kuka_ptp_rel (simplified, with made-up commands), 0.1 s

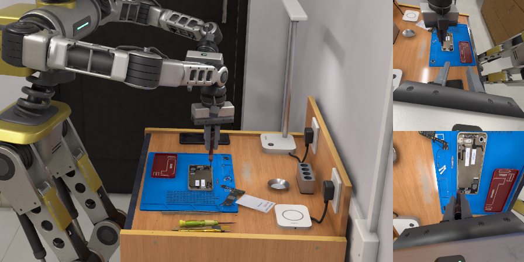R joints 83 -1 -104 67 -91 75 131, 465 53 80, 0 0 -100, -89 -46 0, 11. L joints 34 75 -44 105 -53 67 -78, 380 235 184, 0 -80 -60, -100 0 0, 40. Torso joints 389. Base. Camera 797 -1607 825, -20 90 -38, 97 23 3

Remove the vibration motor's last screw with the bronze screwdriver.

R: PTP_REL {A1 -0.06, A2 0.16, A3 0.12, A4 0.08, A5 0.07, A6 -0.17, A7 -12.00}
R: GRIP(0.0)
